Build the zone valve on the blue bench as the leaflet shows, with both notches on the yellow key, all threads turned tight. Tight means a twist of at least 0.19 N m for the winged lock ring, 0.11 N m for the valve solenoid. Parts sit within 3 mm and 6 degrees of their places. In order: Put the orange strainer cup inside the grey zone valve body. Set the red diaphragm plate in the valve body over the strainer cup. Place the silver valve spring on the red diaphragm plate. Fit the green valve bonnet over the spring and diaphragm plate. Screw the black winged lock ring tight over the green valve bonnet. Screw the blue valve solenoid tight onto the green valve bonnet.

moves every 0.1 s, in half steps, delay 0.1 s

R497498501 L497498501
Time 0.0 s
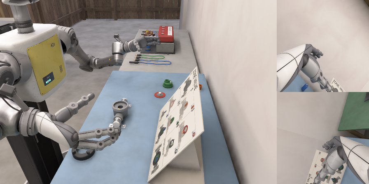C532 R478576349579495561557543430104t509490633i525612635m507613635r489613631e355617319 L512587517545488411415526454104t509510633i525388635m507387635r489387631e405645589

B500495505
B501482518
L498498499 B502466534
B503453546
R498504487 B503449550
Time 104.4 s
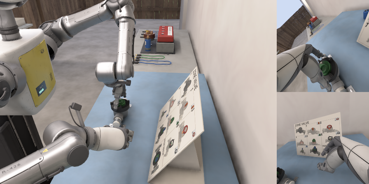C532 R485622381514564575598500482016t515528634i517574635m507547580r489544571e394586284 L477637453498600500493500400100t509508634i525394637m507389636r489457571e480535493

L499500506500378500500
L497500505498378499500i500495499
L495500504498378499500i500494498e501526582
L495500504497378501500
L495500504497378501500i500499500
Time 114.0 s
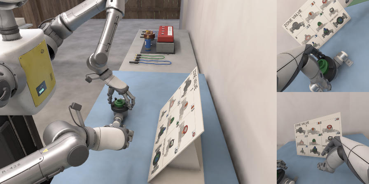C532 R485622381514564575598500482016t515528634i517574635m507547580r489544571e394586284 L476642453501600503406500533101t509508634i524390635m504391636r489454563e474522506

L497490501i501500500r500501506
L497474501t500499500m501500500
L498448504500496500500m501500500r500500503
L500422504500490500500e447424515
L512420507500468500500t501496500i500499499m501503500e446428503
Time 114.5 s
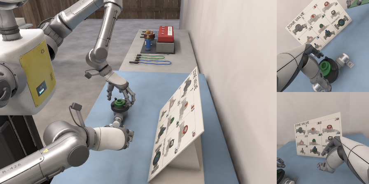C532 R486622381514564575598500482016t515528634i517574635m507547580r489544571e394586284 L476635453501600503405500531101t509508633i525392636m506389636r489456571e471517508

L533444511500434500500t501492501i500502499m500506500e470458479
L553472515500406500500t502490501i500505499m500509500e498492461
L563488518500390500500t502490500i501504498m500510500e517514452
L565494519498386499500t502490500m500511500e525526454
L562496520498384499500t502491500i500504499m500511500e528534461
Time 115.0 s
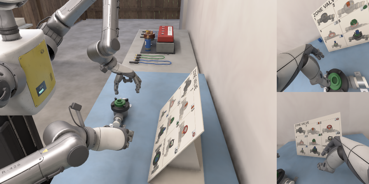C532 R486622380514564575598500482016t515528634i517574635m507547580r489544571e394586284 L487624456499600502407500462079t511496634i526400636m507401635r489456571e465508503

L561496521498384499500t502490500i500507500m500511500e530542469
L560496523501386498500t502490500i500509500m500511500
L561496526501386498500t502491500i500510500m500505500
L560498528500386500500t500498500i500510500m500505500
L558498531500386500500t500498500i500505500m500504500
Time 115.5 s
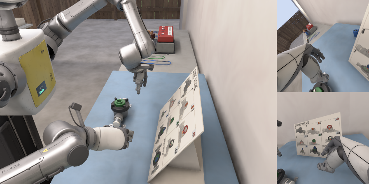C532 R485622381514564575598500482016t515528634i517574635m507547580r489544571e394586284 L503623461499600500485500401052t513481634i526412635m507415636r489456571e472518497

L558498536500386500500t500498500i500505500e533562506
L557498537499386497500t500498500i500501500
L557500537499386497500t500491499i500506500m500505499r500500498
L556500539500386500500t500499500i500502500m500500499r500501500
L556500539498388499500m500499500r500500501
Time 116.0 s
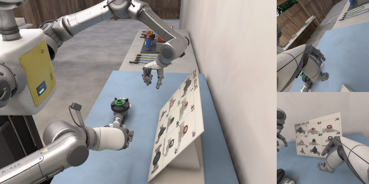C532 R485622381514564575598500482016t515528634i517574635m507547580r489544571e394586284 L519623469499600499577500436040t514476634i526419635m507422635r489456570e480534501

L557500537498388499500r500500501
L559500534498386499500
L564500530499386497500
L566498524499386497500
L569498519499384497500
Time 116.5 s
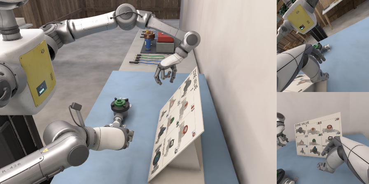C532 R485622381514564575598500482016t515528634i517574635m507547580r489544571e394586284 L535623477500600499595500532044t514479634i526419635m507419635r489457571e484552512

L570498513498384499500
L573498508498386499500
L576498502501386498500
L580498500501384498500
L579498497499384497500
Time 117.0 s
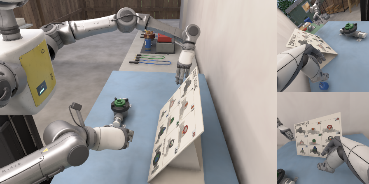C532 R485622381514564575598500482016t515528634i517574635m507547580r489544571e394586284 L555622479499600501522499598044t514479634i526419635m507419635r489457571e483558523

L574504497497390496500
L567512498498402495500
L552528496500426496500
L530546498500456496500
L513552498500478496500
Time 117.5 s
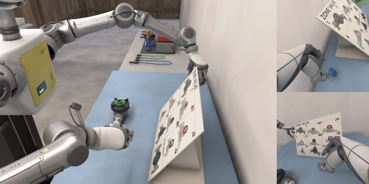C532 R485622381514564575598500482016t515528634i517574635m507547580r489544571e394586284 L572627479499600500443499582044t514479634i526419635m507419635r489457571e481553527

L500542500
L496524500
L497510501
L497504501
L497500501
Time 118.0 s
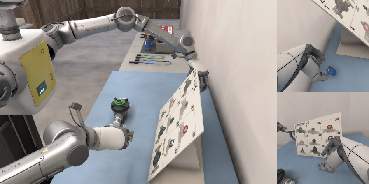C532 R485622381514564575598500482016t515528634i517574635m507547580r489544571e394586284 L573634479500600500438500578044t514479634i526419635m507419635r489457571e482557527

hold
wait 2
L497512501
L497526501
L497544501
L499550502500500500500
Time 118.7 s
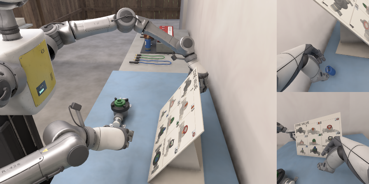C532 R485622381514564575598500482016t515528634i517574635m507547580r489544571e394586284 L573637478500600500438500578044t514479634i526419635m507419635r489457571e482559527

L496550503
L497542501
L497532501
L496526503
L496514503
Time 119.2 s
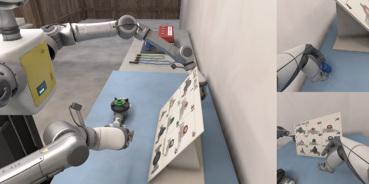C532 R485622381514564575598500482016t515528634i517574635m507547580r489544571e394586284 L573649478500600500438500579044t514479634i526419635m507419635r489457571e483568526

hold
hold
Lt500498500i500502500m500502500
Lt501494500i500505500m500505500
Lt501491500i500509500m500508500
Lt501495500m500505500
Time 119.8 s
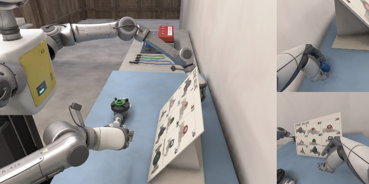C532 R485622381514564575598500482016t515528634i517574635m507547580r489544571e394586284 L573651478500600500438500578036t514475634i526423636m507423635r489457571e483569526

Lt501496500i500505500m500505500
Lt501496500i500504500m500505500
Lt500497499i500502499m500501499
Lt501490497i499505498m500503498r500500498
Lt501482495i499508498m500507497r500500497
Lt501481494i499510497m500508497r500500497
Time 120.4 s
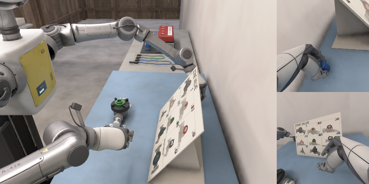C532 R485622381514564575598500482016t515528634i517574635m507547580r489544571e394586284 L573651478500600500438500578026t515471634i526429635m507428635r489457571e483569526

L497494501t501482495i498511497m500509497r500500497
L497478501t501482495i498511497r500500497
L498460504t501482495r500500497
L498448504t501482495r500500497
L496450503t501482494r500499497
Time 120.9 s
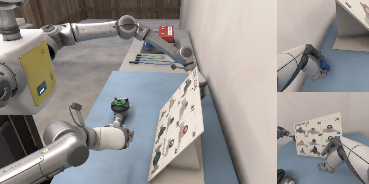C532 R486622381514564575598500482016t515528634i517574635m507547580r489544571e394586284 L573648478500600500438500579024t515469634i526429635m507429635r489457566e483567526

L497468501t501482494r500499497
Lt501482494
L497498501t501482495r500499498
Lt501482495
L496494503t501482495r500499499
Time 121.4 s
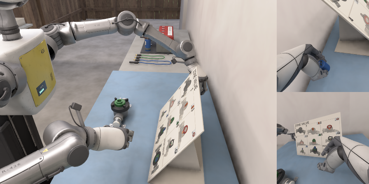C532 R485622381514564575598500482016t515528634i517574635m507547580r489544571e394586284 L573641478500600500438500578024t515469633i526429635m507429635r489456562e482562527

L493482501500502500500t501482495r500498499
L486470501500508500500t501481494
L461460504500526500500t501481494
L433458507499544502500t501481494
L402458504499556502500t501481495
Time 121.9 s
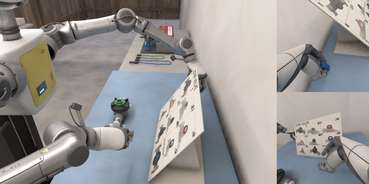C532 R486622381514564575598500482016t515528634i517574635m507547580r489544571e394586284 L570636478500600500444500583024t515470634i526429635m507429635r489453560e481558529

L385458499499560502500t501482495
L376466490499552502500t501482495
L373478484499540502500t501481494
L372484477499532502500t501481494
L373486475499530502500t501481494
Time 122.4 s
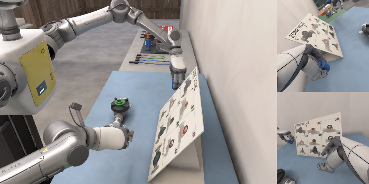C532 R485622381514564575598500482016t515528634i517574635m507547580r489544571e394586284 L546628477501600500483500599024t515470634i526429635m507429635r489453560e472547543

L373486470499528502500t501482494
L376484465498526504500t501482495
L377482459498526504500t501482495
L379482455500526504500t501482495
L380482449500526504500t501481494
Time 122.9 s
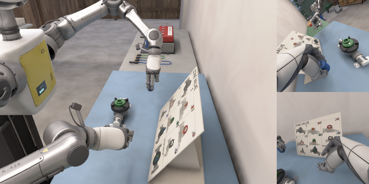C532 R485622381514564575598500482016t515528634i517574635m507547580r489544571e394586284 L511624468501600499510501600024t515470634i526429635m507429635r489453560e464539552

L384482449500524504500t501481494
L394484452498522504500t501481495
L406488459498520504500t501482495
L427498467499516502500t501482495
L446510478501512503500t501481494e512496477
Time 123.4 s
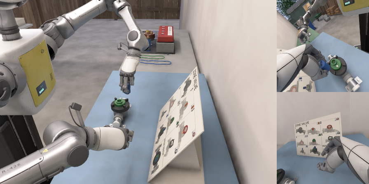C532 R485622381514564575598500482016t515528634i517574635m507547580r489544571e394586284 L484621456499600499529501596024t515470634i526429635m507429635r489453560e463533549

L468522487t501481494e514506483
L485526494t501481494e515514490
L493520501t501482494
L496514503t501482495
Lt501482495
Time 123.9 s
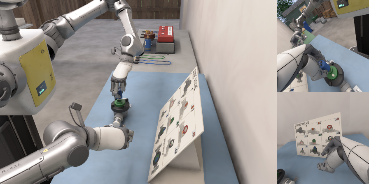C532 R486622381514564575598500482016t515528634i517574635m507547580r489544571e394586284 L476625452498600500534501594024t515469634i526429635m507429635r489453560e466534546

L499502502t501482495
Lt501481495
Lt501481495
Lt501481494
Lt501482494
Lt501482494
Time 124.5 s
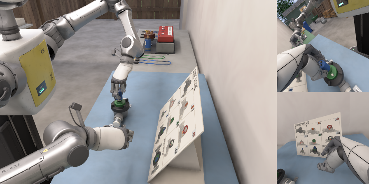C532 R485622381514564575598500482016t515528634i517574635m507547580r489544571e394586284 L476627452498600500534501594024t515469634i526429635m507429635r489453560e466535546

Lt500482495
Lt500482495
L497500501500502500500t500482495
L497502501t500481495
L497508501t500481495
L496512503501500498500t500481495
Lt500481494
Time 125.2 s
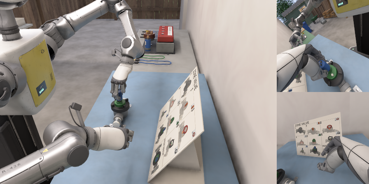C532 R485622381514564575598500482016t515528634i517574635m507547580r489544571e394586284 L476627452497600500535501594024t515470634i526429635m507429635r489453560e467535545

Lt500481494
Lt500481494
Lt500482494
L499500502500504500500t500482494
L499500502500528500500t500482495m499508498
L497500501500558500500t500481495
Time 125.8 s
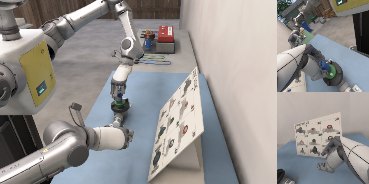C532 R485622381514564575598500482016t515528634i517574635m507547580r489544571e394586284 L476628452498600501535500594024t515470634i526429635m507429635r489453560e467536545

L498500499500590500500t500481495
L498500499500612500500t500481494
L498500499500622500500t500481494m500507497e551520396
L496500498503624499500t500481494
L496500498503624499500t500481494
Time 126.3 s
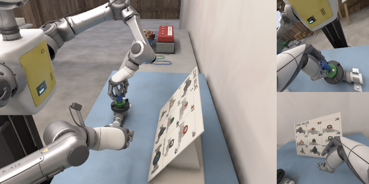C532 R486622381514564575598500482016t515528634i517574635m507547580r489544571e394586284 L476629452499600501587500550024t515470634i526429635m506430635r489453560e477542531

L496500500503624499500t500481494
L496500500503622499500t500481495e515488397
L496500500503624499500t500481495m500507498
L496498500501624498500t500481494
L496500500501624498500t500481494e493472433
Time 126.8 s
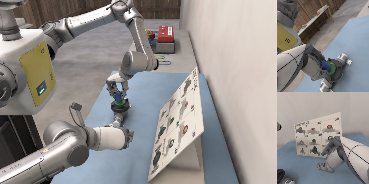C532 R486622381514564575598500482016t515528634i517574635m507547580r489544571e394586284 L476629452501600501584500446024t515470634i526429635m506430635r489453560e482540505

L495500502501624498500t500482494
L495498502501624498500t500482494
L496498503501624498500t499482495e483462477
L496498503501624498500t499482495
L496498503501624498500t499482495
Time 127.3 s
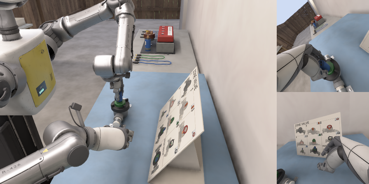C532 R485622381514564575598500482016t515528634i517574635m507547580r489544571e394586284 L476629452502600499480500402024t515469634i526429635m506430635r489453560e479532495

L496498503500622500500t499482495e481462535
L496498503500622500500t499482494
L496498503498624499500t499482494e477468581
L498498504498624499500t499482494
L498498504498622499500t499482495e463480619
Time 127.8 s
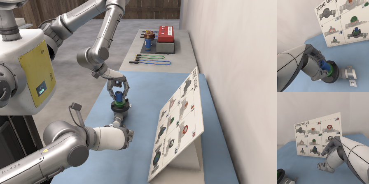C532 R485622381514564576598500482016t515528634i517574635m507547580r489544571e394586284 L476629452501600498404500472024t515470634i526429635m506429635r489453560e474523506

L496498503498606499500t499482495
L496498503498582499500t499486496i499508498m500505498
L496498503500548500500t500495499i500503499m500502499
Lt500501500i500499500m500499500
hold
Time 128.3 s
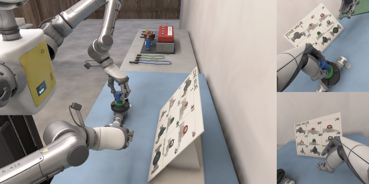C532 R485622381514564575598500482016t515528634i517574635m507547580r489544571e394586284 L476629452500600499413500550025t515470634i526429635m506429635r489453560e467519528

Lt500501500
Li500499500m500499500
Lt500503500i500497500m500497500
Lt499504500i500495500m500494500r500502503
Lm500494500r500503507
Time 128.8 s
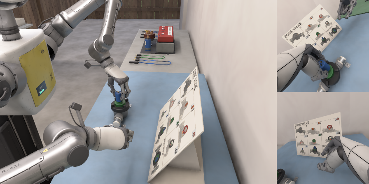C532 R485622381514564575598500482016t515528634i517574635m507547580r489544571e394586284 L476629452499600498414500551029t515472634i526427635m506427635r489453560e466519528

Lm500497500r500503507
Lt500501500r500501506
Lm501501500r500500504
Lr500500503
hold
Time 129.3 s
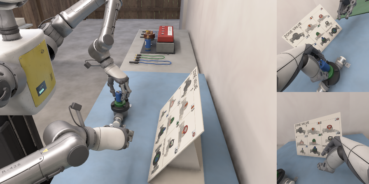C532 R485622381514564575598500482016t515528634i517574635m507547580r489544571e394586284 L475629452499600498414500551038t514476634i526422635m506422635r489456569e466519528

hold
L497498501498472499500
L497498501498438499500e528512444
L497500501500408500500
L498500499500388500500e540518383
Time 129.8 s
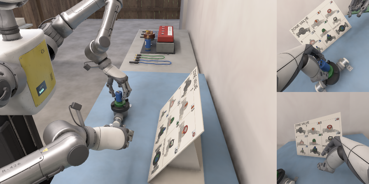C532 R485622381514564575598500482016t515528634i517574635m507547580r489544571e394586284 L475629452500600497403500525037t514476634i526422635m507422635r489456571e469520524

L496500498500378500500
L496498498503376499500e530528398
L497500501503376499500
L497498501502378501500e518534441
L497500501500378500500
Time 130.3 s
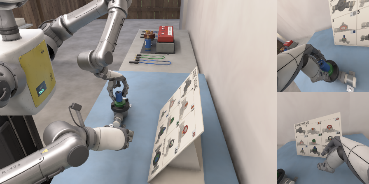C532 R485622380514564575598500482016t515528634i517574635m507547580r489544571e394586284 L475629452502600498424500435037t514476634i526422635m507422635r489456571e477527499

L500500500500376500500
L500500500500376500500
L502498501500376500500e516540517
L501500503500378500500
L499500502499378502500
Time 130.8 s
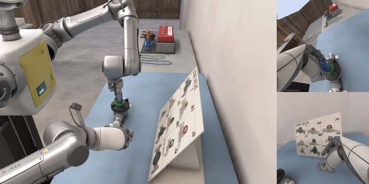C532 R486622381514564575598500482016t515528634i517574635m507547580r489544571e394586284 L476629451503600501533500406037t514476634i526422635m507422635r489456571e481537497

L500500504499378502500e506530565
L502498505497378501500
L501498503498376499500
L500500504498376499500
L500500504497376501500e474508607
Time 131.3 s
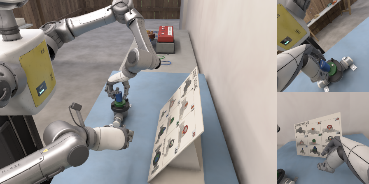C532 R485622381514564575598500482016t515528634i517574635m507547580r489544571e394586284 L476629451501600503599500485037t514476634i526422635m507422635r489456571e482543514

L500498504497376501500
L497498505498376499500
L497498505498380499500t500499500i500502500m500502500
L498498504496396500500t501496500i500505500m500505500
L498498504496418500500i500505500
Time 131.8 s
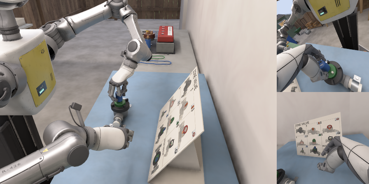C532 R485622381514564575598500482016t515528634i517574635m507547580r489544571e394586284 L476629452498600503560499580036t514475634i526423635m507423635r489456571e472541539

L496498503498452499500t501497500i500505500m500505500
L497496501498482499500t500497500i500505500m500505500
Lm500501500
Lt500494499i499503499m499502499
Lt501487497i499505498m499505498r500500497
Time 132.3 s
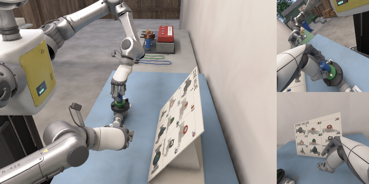C532 R486622381514564575598500482016t515528634i517574635m507547580r489544571e394586284 L476629452497600501535500594027t515472634i526430636m507428636r489456571e467538546

Lt501484496i499507498m499507497
Lt501488497i499506498m500506498r500500497
L499498502500506500500t501487497i499508498m500507498r500500497
L499498502500530500500t501487497r500500497e515510485
L497500501500558500500t500487497r500500497
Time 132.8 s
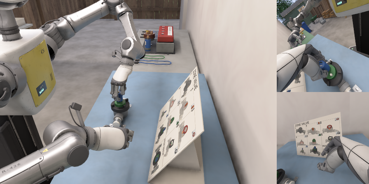C532 R485622381514564575598500482016t515528634i517574635m507547580r489544571e394586284 L476629452498600501538500592025t515470634i526430635m507429635r489456566e467538546

L498500499500590500500t501486496r500499497
L498500499501612498500t501484496i498508498m500508497r500499497
L498500499500620500500t501482495i498509498m500509497r500499497
L496500498500622500500t501481494i498510497r500499498e544508389
L496500498503624499500t501481494
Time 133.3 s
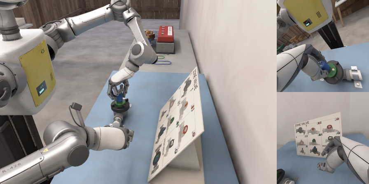C532 R486622381514564575598500482016t515528634i517574635m507547580r489544571e394586284 L476629452499600501595501530024t515470634i526430635m507429635r489455561e477544531

L496500498503624499500t501481494r500498499
L496500498503624499500t501481494
L496500500501624498500t501481494e507484406
L494500499501624498500t500481495
L494498499501624498500t500481495
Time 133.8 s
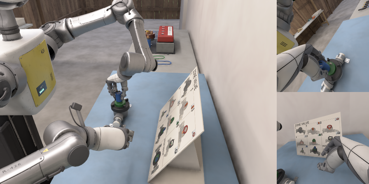C532 R486622381514564575598500482016t515528634i517574635m507547580r489544571e394586284 L476629452501600501578500437024t515470634i526430635m507430635r489453560e483542506

L496500500501624498500t500481494e489466444
L493500501501624498500t500482494m500509496
L493500501501624498500t500482494
L495500502501624498500t500482495
L495500504501624498500t500482495e483460514
